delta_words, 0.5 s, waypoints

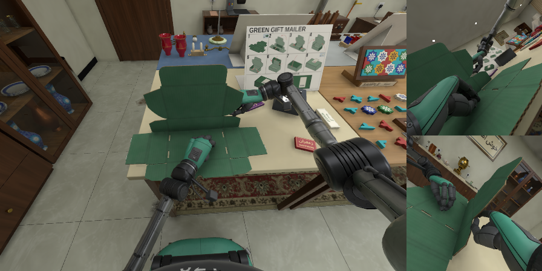R 121 432 460, -42 91 -2, -91 -42 -4, 0, tips 33 78 94, 29 111 120, 6 40 64, -10 37 59, -22 38 54. L 32 473 332, 32 69 65, -32 72 -61, 0, tips 13 -52 120, 22 -54 126, 3 -55 126, -13 -50 122, -27 -49 109. Base. Head -3 43. Camera 1282, 1 77 63, 100 -1 0

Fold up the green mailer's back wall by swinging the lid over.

R left 1 down 14 near 37 ccw 2 tipright 3t500500499i502497501m500500500r500500500l500500500 L right 1 down 10 tipnear 1t503503502i499506498m500505498r500503499l500500500 B500500500 E501500
